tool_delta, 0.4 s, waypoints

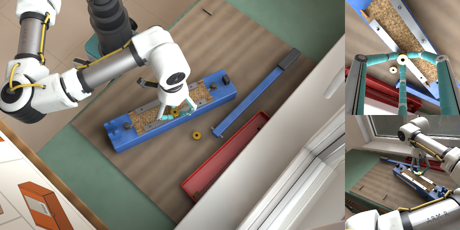R -41 1040 408, 0 100 0, 69 0 72, 21, tips 0 -16 199, 15 9 199, -14 9 199. Base. Camera 1136, -4 93 36, 100 5 0

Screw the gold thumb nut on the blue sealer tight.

R500501499500500628485t500519494i475487490m521483490 B500501500
